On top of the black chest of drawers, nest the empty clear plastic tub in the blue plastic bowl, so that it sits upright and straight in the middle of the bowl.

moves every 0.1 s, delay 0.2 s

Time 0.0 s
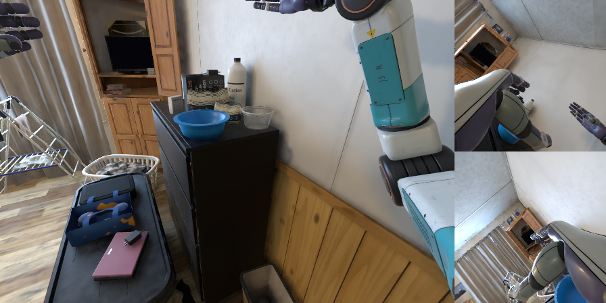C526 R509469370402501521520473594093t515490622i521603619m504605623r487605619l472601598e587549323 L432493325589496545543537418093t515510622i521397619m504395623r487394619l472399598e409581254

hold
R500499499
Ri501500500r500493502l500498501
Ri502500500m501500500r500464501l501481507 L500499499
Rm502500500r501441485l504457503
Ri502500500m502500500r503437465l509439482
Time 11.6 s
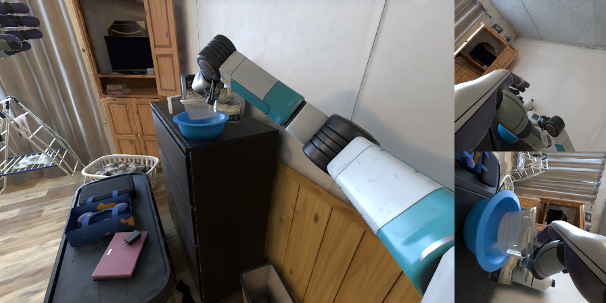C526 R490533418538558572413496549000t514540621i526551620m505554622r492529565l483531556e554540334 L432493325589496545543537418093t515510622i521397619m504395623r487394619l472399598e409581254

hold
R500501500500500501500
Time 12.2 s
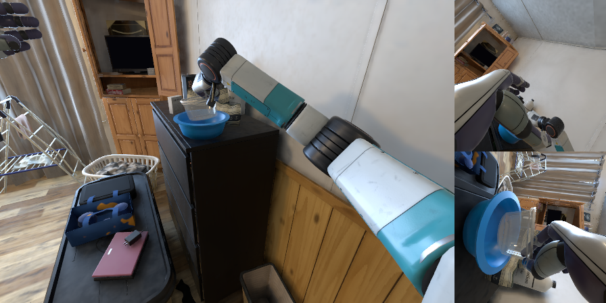C526 R490534419537558572413494549000t514540621i526551620m505554622r492529564l483531556e555541334 L432493325589496545543537418093t515510622i521397619m504395623r487394619l472399598e409581254

R501525504504499507500t507531482i494486493e514517496
R501523503502500505500
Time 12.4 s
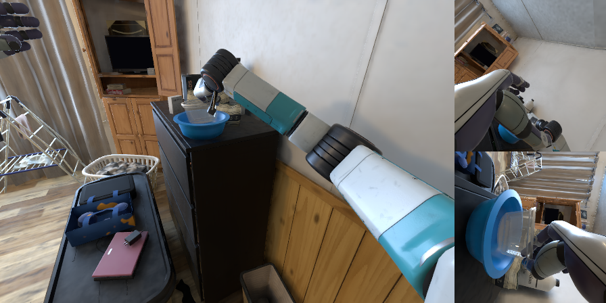C526 R490539420534559574414488549000t514540621i526551620m505554622r492529564l483531556e556544333 L432493325589496545543537418093t515510622i521397619m504395623r487394619l472399598e409581254

R500520501501500502500
R500515500i499486494
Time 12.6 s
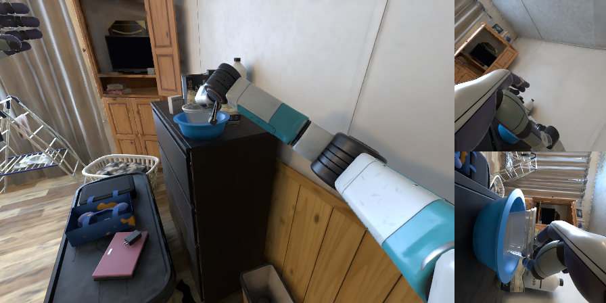C526 R490545421531558575414483549000t514541621i523552620m505554622r492529564l483531556e559548332 L432493325589496545543537418093t515510622i521397619m504395623r487394619l472399598e409581254

R500509499
R500504499
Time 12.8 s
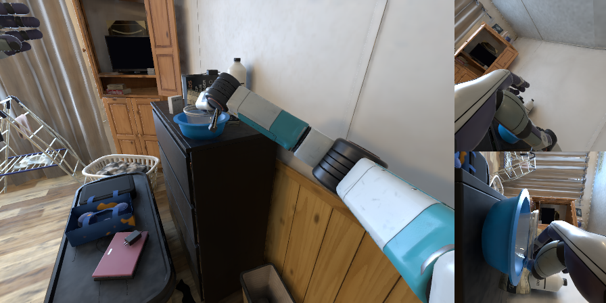C526 R490550421530558575415482549000t514541621i520553620m505553622r492529564l483531556e561552331 L432493325589496545543537418093t515510622i521397619m504395623r487394619l472399598e409581254

hold
hold
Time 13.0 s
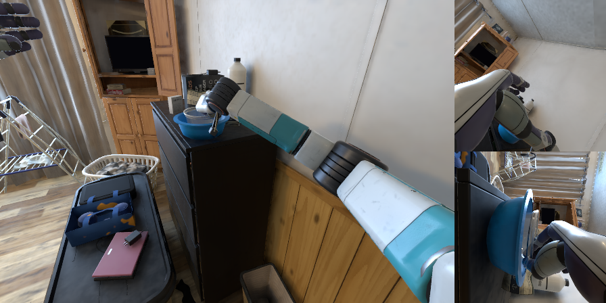C526 R490551421530558575415482549000t515541621i522553621m505553622r492529564l483531556e561552331 L432493325589496545543537418093t515510622i521397619m504395623r487394619l472399598e409581254

hold
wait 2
Rt506530483m500487493
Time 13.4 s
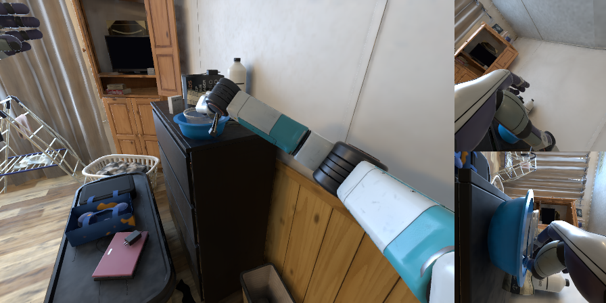C526 R490551421530558575415482549000t515541621i522553621m505553622r492529564l483531556e561552331 L432493325589496545543537418093t515510622i521397619m504395623r487394619l472399598e409581254

hold
hold
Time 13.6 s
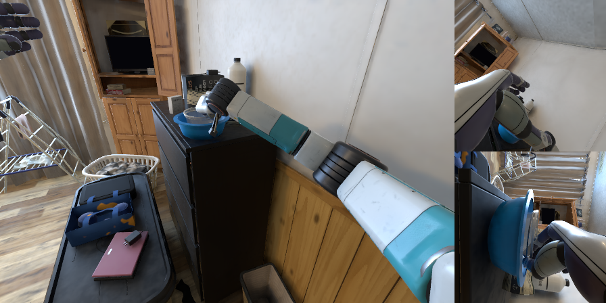C526 R490551421530558575415482549000t515541621i522553621m505553622r492529564l483531556e561552331 L432493325589496545543537418093t515510622i521397619m504395623r487394619l472399598e409581254

R500498499t504530483m497488494 L501499499
hold
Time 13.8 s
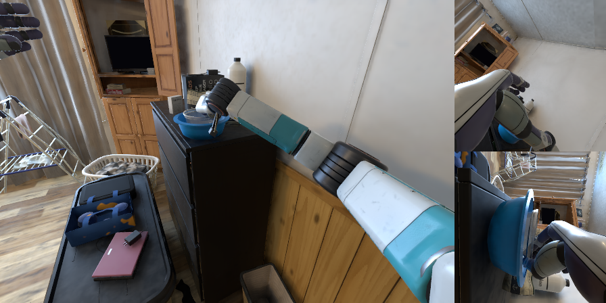C527 R490551421530558575414482549000t516541621i522553621m509553622r492529564l483531556e561552331 L432493325589496545543537418093t515510622i521397619m504395623r487394619l472399598e409581254

Rt503522489i499490496m497492496 L500500501
R502502500501500497500t501506498i500497499m499497499r500500499
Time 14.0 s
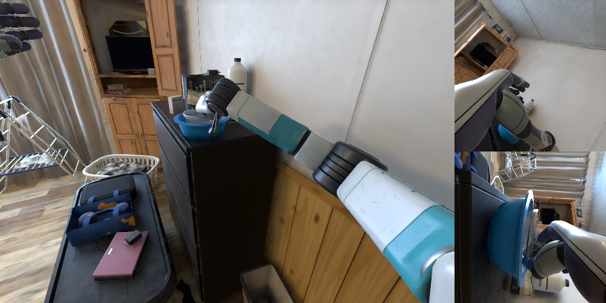C526 R489551421530558575415482549000t516541621i522553620m509553622r492529564l483531556e561552332 L432493325589496545543538418093t515510622i521397619m504395623r487394619l472399598e409581254

R502503499502500495500t500499500i500501500m500500499r500499500
R501503499m501500499r499500500
